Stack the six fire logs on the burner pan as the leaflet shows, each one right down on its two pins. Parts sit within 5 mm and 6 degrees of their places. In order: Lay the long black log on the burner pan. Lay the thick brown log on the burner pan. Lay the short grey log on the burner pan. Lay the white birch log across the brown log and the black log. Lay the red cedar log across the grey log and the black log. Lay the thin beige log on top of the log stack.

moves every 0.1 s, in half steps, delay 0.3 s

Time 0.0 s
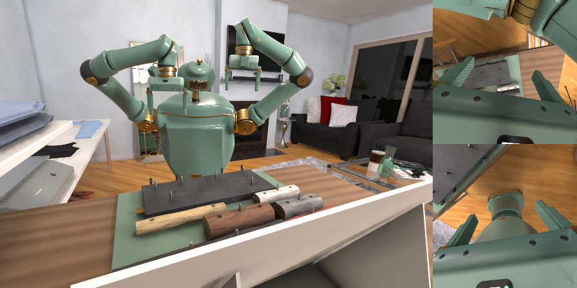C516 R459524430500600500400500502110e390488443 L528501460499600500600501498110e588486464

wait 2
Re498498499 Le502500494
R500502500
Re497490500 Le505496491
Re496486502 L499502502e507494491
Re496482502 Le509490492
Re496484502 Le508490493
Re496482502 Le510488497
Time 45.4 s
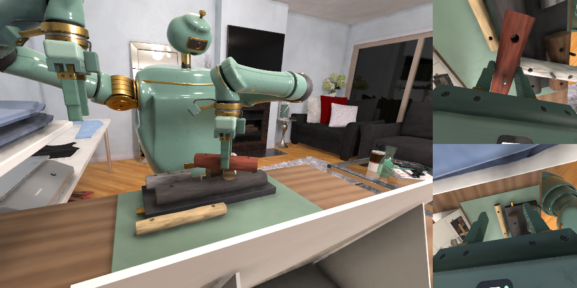C516 R434516349500600500459500591067e370481375 L504547375500600500523500597037e565497415

L411492534500520503500
L439518525500512503500
L467540512499506502500
L489548504
L496538502
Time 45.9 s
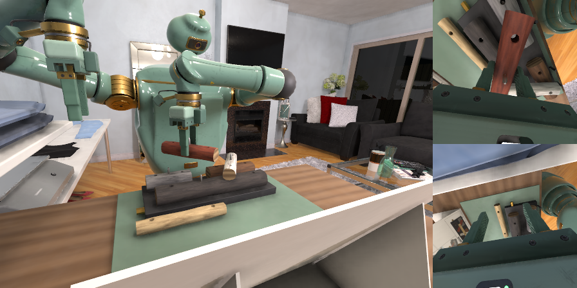C516 R434515349500600500459500591067e369481375 L481545384500600500541500591037e549496409

L499520502500500500500
L500506503
hold
hold
L500504500
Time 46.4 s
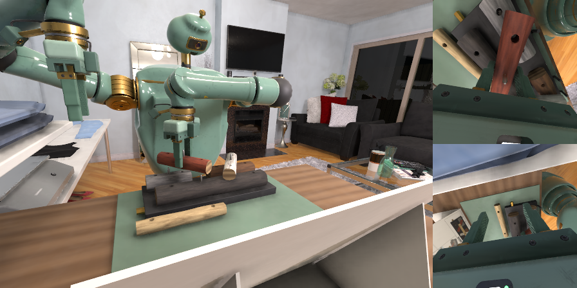C516 R434515349500600500459500591067e369481375 L480553384500600500542500591037e549501408

L502508501
L502516501
L502520501
L500522500
L500524500
L499520502
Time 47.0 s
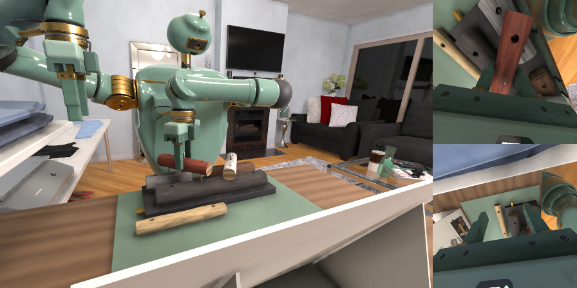C516 R434515349500600500459500591067e369481375 L480556384500600500542500591037e549503408

L499514502
hold
hold
hold
L502504501500500500515
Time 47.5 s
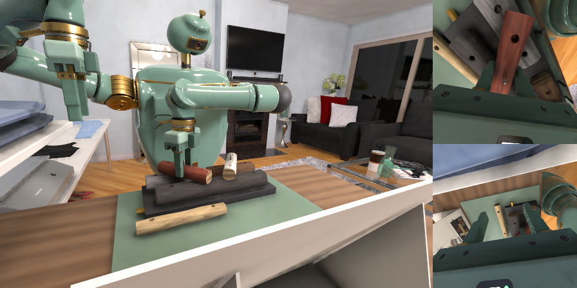C516 R434515349500600500459500591067e369481375 L480560384500600500542500591037e549506408

hold
hold
L499500502
L499486502
L499464502
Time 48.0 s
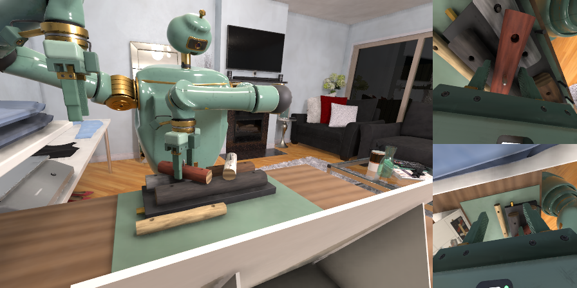C516 R434516349500600500459500591067e369481375 L480561384500600500542500591052e549506408

L500440500e500468500
L500426497500496500500
L502434481500486500490
L505460453500470500500
L506486431500454500500
L507502424500444500500
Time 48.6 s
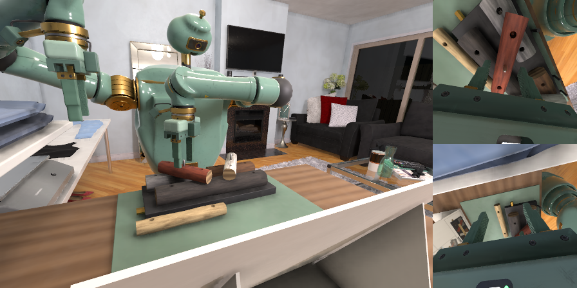C516 R434515349500600500459500591067e369481375 L480548384500600500540500592052e548498408

L507514424500440500500
L506522425500440500500
L506532431498442499500
L506544438498446499500
L503556454497458500500e472546493
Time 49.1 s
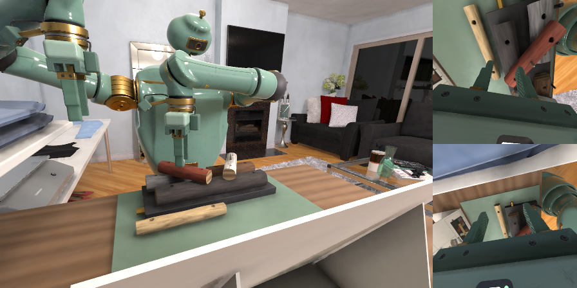C516 R434515349500600500459500591067e369481375 L482547366500600501496499600042e540498406

L501566476497476500500e484554498
L501566493497488500500
L500554500
L500536500
hold
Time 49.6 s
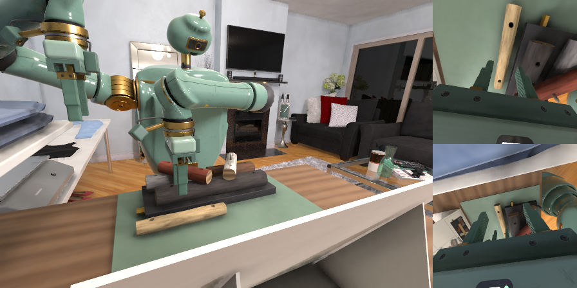C516 R434515349500600500459500591067e369481375 L482560354500600501461499592042e534509405

hold
hold
L499516502
L499532502
L500544503
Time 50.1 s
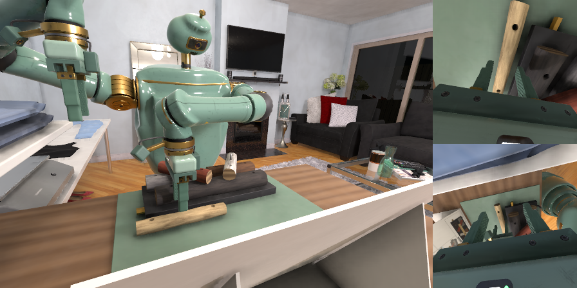C516 R434515349500600500459500591067e369481375 L482566354500600500460500592042e534512405

L500546503
L499538502
L499524502500502500481
L499510502
L500502503
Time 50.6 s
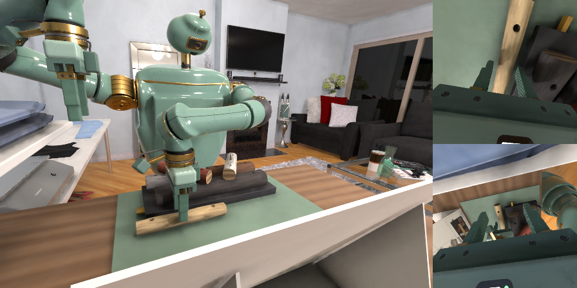C516 R434515349500600500459500591067e369481375 L482576354500600500460500592042e534518406

hold
hold
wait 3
L500480503
L500454503
L500424500
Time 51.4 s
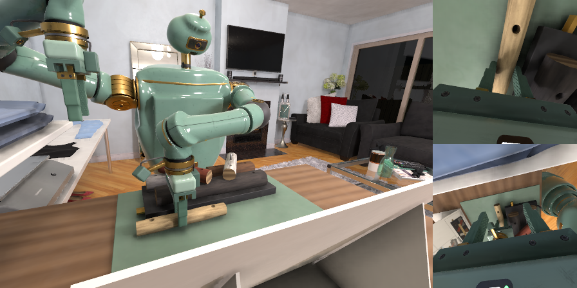C516 R434515349500600500459500591067e369481375 L482578354500600500461500592031e533518406

L500404500
L500404503
L502414507
L510428526e523464503
L519436551
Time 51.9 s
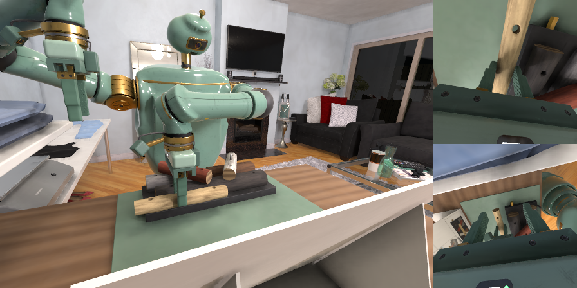C516 R434515349500600500459500591067e369481375 L482559354500600500461500592031e535506405

L527448575
L532456589
L534466599
L534476601
L532488597
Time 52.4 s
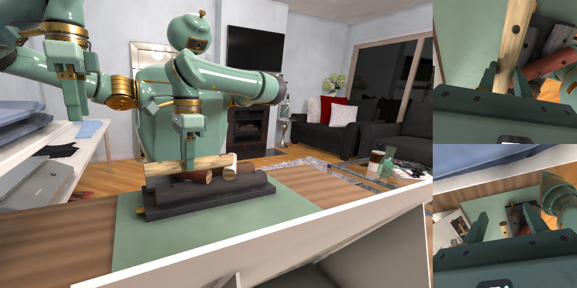C516 R434515349500600500459500591067e369481375 L487544368500600499461501592031e548499408

L530498585
L521510557
L511518532e518526507
L503516512e504520501
L499506504500498500500
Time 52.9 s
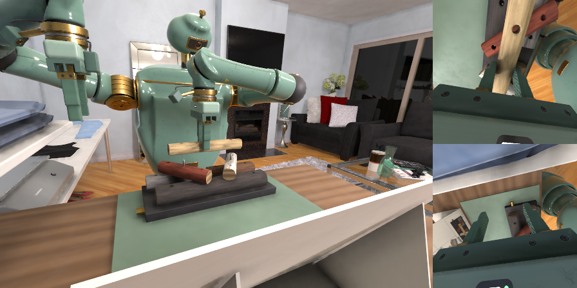C516 R434515349500600500459500591067e369481375 L495541390500600499461500592031e562499414

L499500502
hold
hold
hold
hold
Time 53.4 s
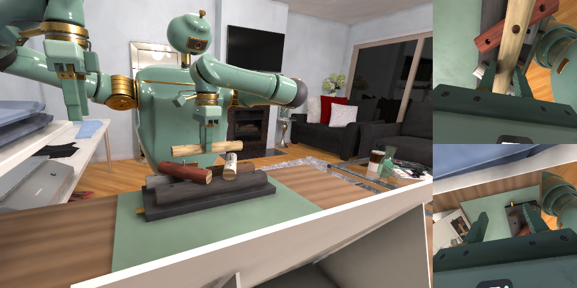C516 R434515349500600500459500591067e369481375 L495543391500600500460500592031e563502414

L500500500
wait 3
L500504503500502500500
L499508504
L499516502
L499520502
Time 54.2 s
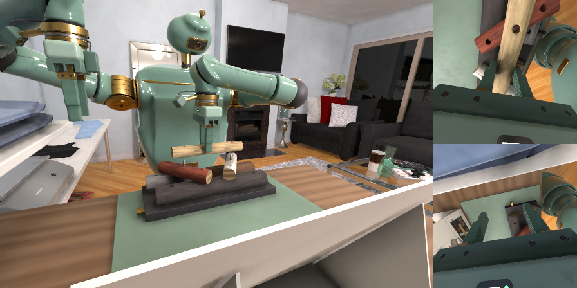C516 R434515349500600500459500591067e369481375 L495544391500600500460500592031e563502414

L499524502
L499522502
L500518500
L502514501
hold
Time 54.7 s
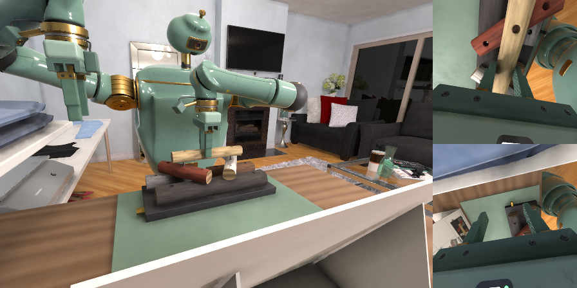C516 R434515349500600500459500591067e369481375 L495549391500600500461500592031e563506414

hold
L499502502500500500515
hold
hold
hold
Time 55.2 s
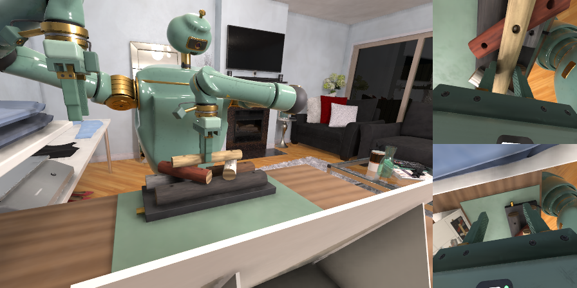C516 R434515349500600500459500591067e369481375 L495551391500600500461500592031e563507414

L502494501
L502474501
L503448500500500500540
L513426503500500500540
L533414506500500500540
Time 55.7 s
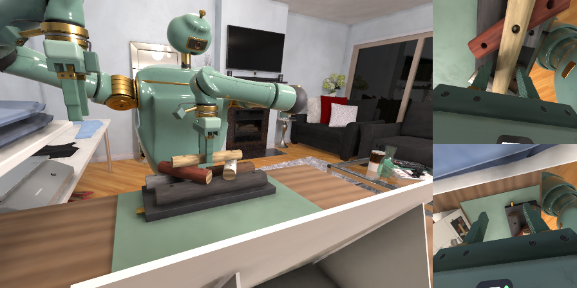C516 R434515349500600500459500591067e369481375 L495548391500600500461500592046e564506414

L563422511500500500521e545452533
L587434516e563460550
L597450516501500498500e571472559
L594460516e564474561
L573474514
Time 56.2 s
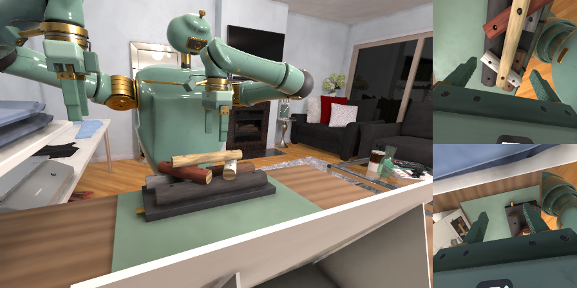C516 R434516349500600500459500591067e369481375 L507531393499600500461500592100e572494421

L549482509
L525492504
hold
hold
hold
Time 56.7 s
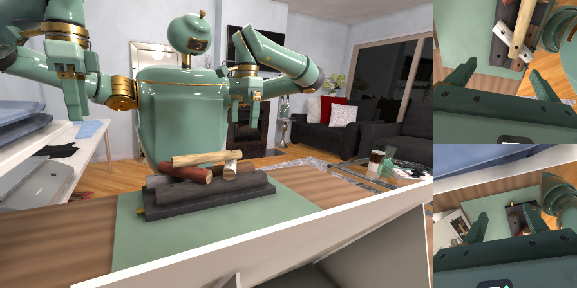C516 R434515349500600500459500591067e369481375 L523524396500600500461500592100e583489432

hold
hold
hold
hold
hold
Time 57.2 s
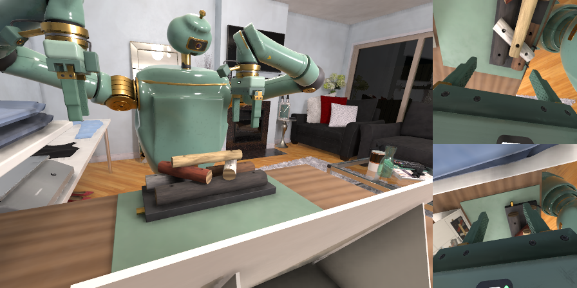C516 R434515349500600500459500591067e369481375 L523524396500600500461500592100e583489432

hold
hold
hold
hold
hold
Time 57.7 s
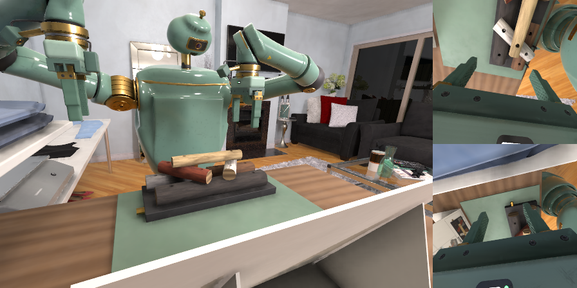C516 R434515349500600500459500591067e369481375 L523524396500600500461500592100e583489432

done
